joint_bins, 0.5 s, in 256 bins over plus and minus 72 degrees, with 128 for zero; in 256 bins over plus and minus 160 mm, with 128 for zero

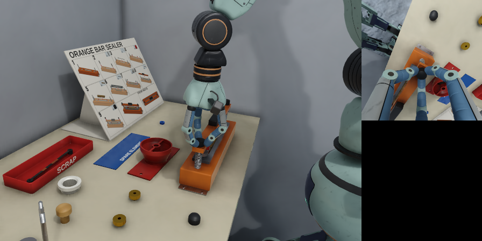R joints -27 10 130 -9 31 25, 294 159 127, 0 0 -100, 99 16 0, 15, tips 0 -16 145, 13 8 145, -14 8 146. Torso joints 212. Base. Camera 51 748 437, 42 -82 -38, -88 -48 7

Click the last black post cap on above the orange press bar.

128 127 128 128 129 128 31 128 115 134 144 138 138 111 138 137 128 128 128 128
